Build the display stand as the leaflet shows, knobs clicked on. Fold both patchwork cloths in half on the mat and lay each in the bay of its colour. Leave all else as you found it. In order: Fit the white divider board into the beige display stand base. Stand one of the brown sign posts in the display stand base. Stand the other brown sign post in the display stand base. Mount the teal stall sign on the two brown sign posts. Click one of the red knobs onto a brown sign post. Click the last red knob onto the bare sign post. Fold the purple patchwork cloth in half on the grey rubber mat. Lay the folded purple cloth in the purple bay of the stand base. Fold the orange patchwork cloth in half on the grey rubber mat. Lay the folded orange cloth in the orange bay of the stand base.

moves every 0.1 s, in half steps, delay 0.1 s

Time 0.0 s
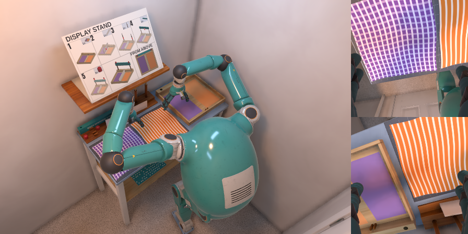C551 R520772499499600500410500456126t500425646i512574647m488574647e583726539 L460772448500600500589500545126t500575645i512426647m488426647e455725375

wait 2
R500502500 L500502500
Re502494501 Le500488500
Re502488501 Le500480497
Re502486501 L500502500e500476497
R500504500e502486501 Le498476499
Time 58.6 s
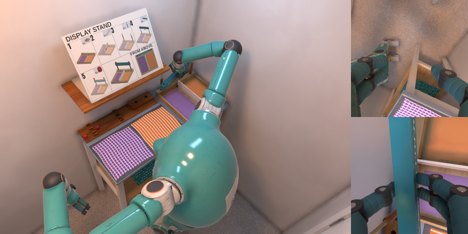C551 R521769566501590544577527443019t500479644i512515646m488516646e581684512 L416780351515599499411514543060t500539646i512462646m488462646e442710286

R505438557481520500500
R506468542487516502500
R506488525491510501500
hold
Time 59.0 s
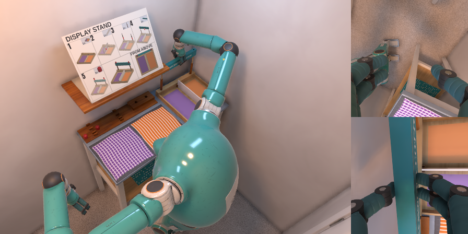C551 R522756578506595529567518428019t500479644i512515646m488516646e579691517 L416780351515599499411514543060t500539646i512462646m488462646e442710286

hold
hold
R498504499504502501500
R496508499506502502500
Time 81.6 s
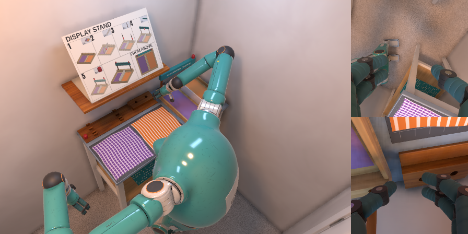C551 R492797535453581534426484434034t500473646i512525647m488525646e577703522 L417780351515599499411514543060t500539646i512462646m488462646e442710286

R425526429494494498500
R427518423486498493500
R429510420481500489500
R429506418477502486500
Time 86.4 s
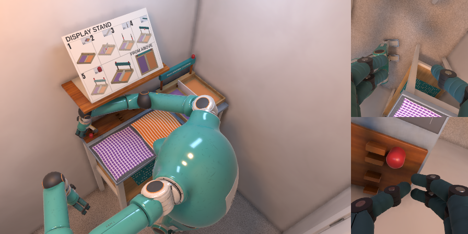C551 R393803463474596512456500410000t500493642i512510643m488509644e479746479 L416780351515599499411514543060t500539646i512462646m488462646e442710286

R556494522491498514500t500491504e560522595
R580502532488498517500
R587502535487498519500m500502501
R554500521491498514500
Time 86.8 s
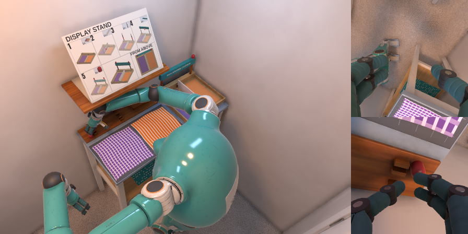C551 R406802468464593506458489410012t500485645i512514646m488514646e490751496 L416780351515599499411514543060t500539646i512462646m488462646e442710286

hold
R499500497
hold
R500500500
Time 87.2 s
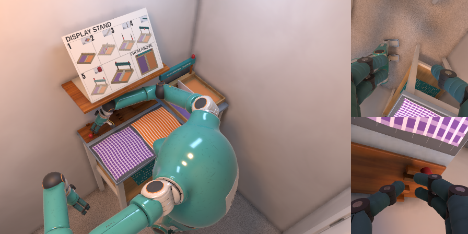C551 R410802469460592503459485410013t500485646i512514646m488515647e499754504 L416780351515599499411514543060t500539646i512462646m488462646e442710286

Rt500498500i500503500m500502500
R497500497503488499500t500489500i500511500m500510500
R489500494505474498500m500510500
R484500490506462496500
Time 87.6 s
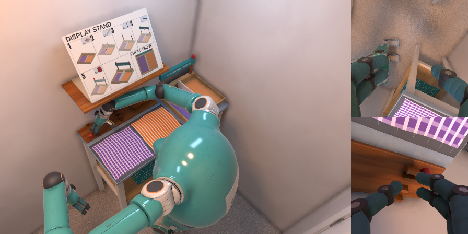C551 R409802469461592501465487407024t500479646i512519646m488519647e499753504 L416780351515599499411514543060t500539646i512462646m488462646e442710286

R482502490508454494500
R479500488510452495500
R481502489508452494500
R481500489508450494500
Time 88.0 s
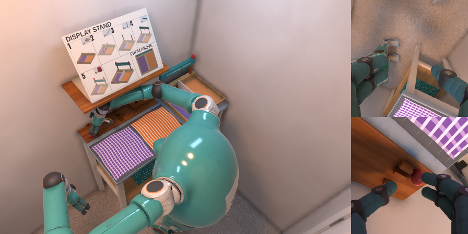C551 R405802466465594495498494400034t500474646i512525646m488525647e495750501 L416780351515599499411514543060t500539646i512462646m488462646e442710286

R481500489508452494500
R482500490508458494500
R487500493508468496500
R493500495504482499500
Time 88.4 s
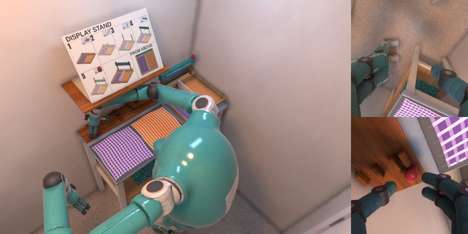C551 R402802464472595490531499405034t500474646i512525646m488525647e489747496 L416780351515599499411514543060t500539646i512462646m488462646e442710286

hold
R500500500500498500500
hold
hold
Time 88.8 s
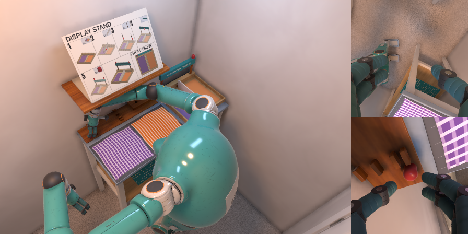C551 R401802464472596490536500407034t500474646i512525646m488525647e488746495 L416780351515599499411514543060t500539646i512462646m488462646e442710286

R499516497
R501530498
R500534500
R500528500
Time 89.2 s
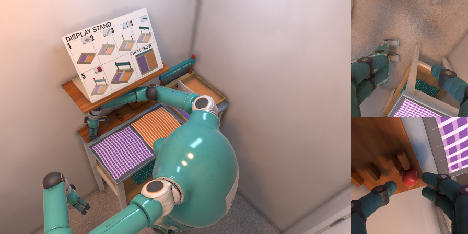C551 R401807463472596489536500407034t500474646i512525646m488525647e488748494 L416780351515599499411514543060t500539646i512462646m488462646e442710286

R500518500
R500506500
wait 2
Rt500504500i500496500m500496500
Rt500505500i500495500m500495500
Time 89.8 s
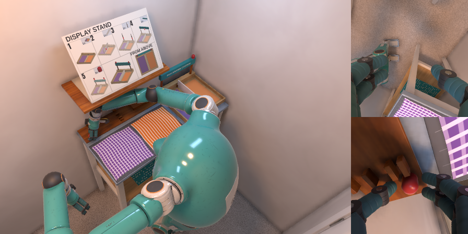C551 R401810463472596490536500407034t500474646i512525646m488525647e488750493 L416780351515599499411514543060t500539646i512462646m488462646e442710286

Rt500505500m500495500
Rt500505500i500495500m500495500
Rt500505500i500495500m500495500
Rt500505500i500495500m500495500
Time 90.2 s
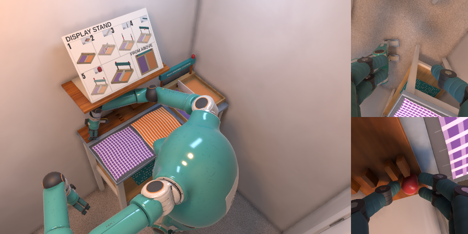C551 R401810463472596490536500407023t500479646i512520646m488519647e488750493 L416780351515599499411514543060t500539646i512462646m488462646e442710286

Rt500505500i500495500m500495500
Rt500505498i500497499m500496499
Rt500516493i500488495m500488495
Rt500526486i500480491m500480491
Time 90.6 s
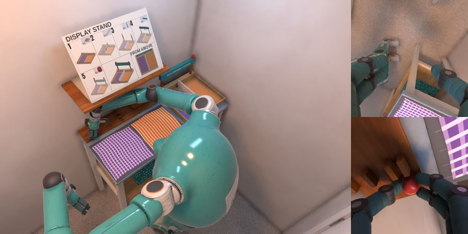C551 R401810463472596490536500407016t500483646i512516647m488516647e488750493 L416780351515599499411514543060t500539646i512462646m488462646e442710286

R500498500t500529484i500478490m500477489
R500484500i500478490m500477489
R500468500m500476489
R500460500
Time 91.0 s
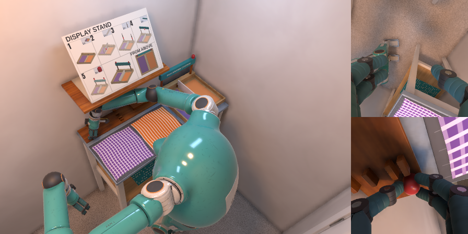C551 R401808463472596490536500407013t500485644i512515646m488515646e488749494 L416780351515599499411514543060t500539646i512462646m488462646e442710286

R505464504497500501500
R529478525492502510500
R559492548486504521500
R577498565482506528500
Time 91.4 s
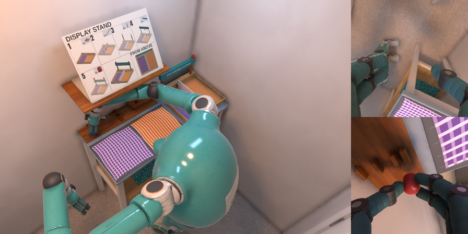C551 R403801465469594487536499407013t500485644i512515646m488515646e492747499 L416780351515599499411514543060t500539646i512462646m488462646e442710286

R584496570479506529500e638520591
R585494570480504527500
R584492568482504526500
R582488569483504524500
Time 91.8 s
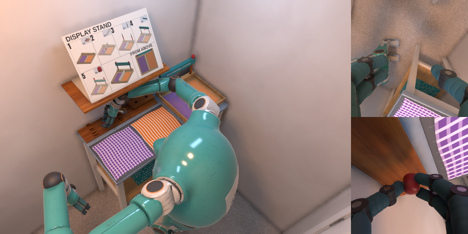C551 R421800480450583477532493406013t500485644i512515646m488515646e521752519 L417780351515599499411514543060t500539646i512462646m488462646e442710286

R580484573484504520500
R578478574486504514500
R576472573490502511500
R572468572491502507500
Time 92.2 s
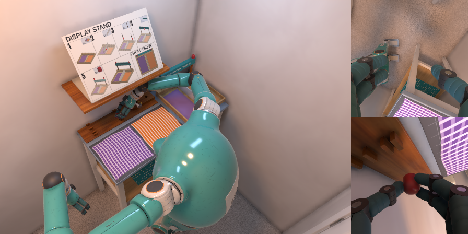C551 R438796496437571470530487406013t500485644i512515646m488515646e549748527 L417780351515599499411514543060t500539646i512462646m488462646e442710286

R570466571492502504500
R570464571
R568462573497502497500
R568458573500502494500
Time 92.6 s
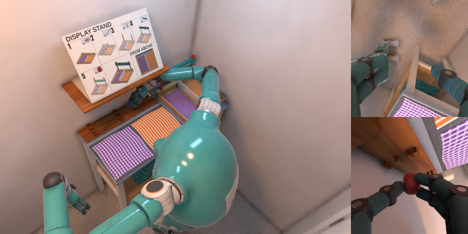C551 R454788512434567468530484406013t500485644i512515646m488515646e567737528 L416780351515599499411514543060t500539646i512462646m488462646e442710286

R566456570503502491500e543430492
R566454570507502486500e526420492
R565452569510502482500e518416485
R563450569512502479500e510410484
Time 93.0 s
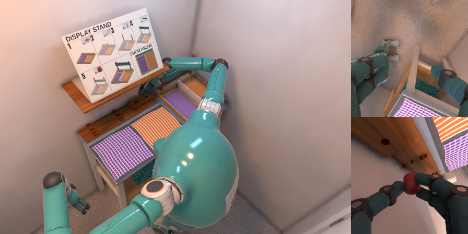C551 R471777530439574472526485405013t500485644i512515646m488515646e578717525 L416779351515599499411514543060t500539646i512462646m488462646e442710286

R563450567513502475500e495398479
R561444566518502474500e483388471
R561448566518502472500e478406471
R561444568519502471500e480430474
